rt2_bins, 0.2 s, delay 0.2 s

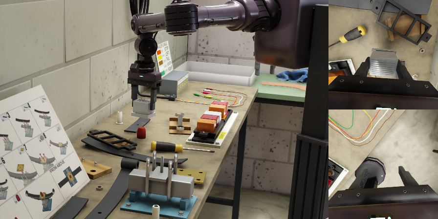R 393 -356 167, -1 0 -100, -22 -97 0, 79. L 361 417 134, 0 0 -100, 95 30 0, 62. Base. Camera -995 1698 609, 68 -69 -25, -71 -71 5

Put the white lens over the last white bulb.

0 128 128 128 128 128 128 73 139 102 128 128 128 135 118 128 128 128
